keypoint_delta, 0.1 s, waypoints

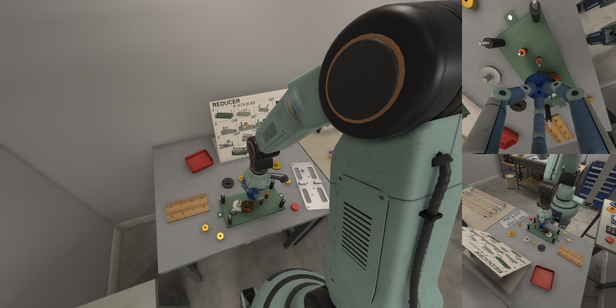R 90 613 340, 0 100 0, -67 0 -74, 13, tips 0 -14 147, 13 8 146, -12 7 147. Base. Camera 715, 0 76 65, 100 0 0

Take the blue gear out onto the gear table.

R480490549492501490509501509t500509496i490494495m512492493 B500500500
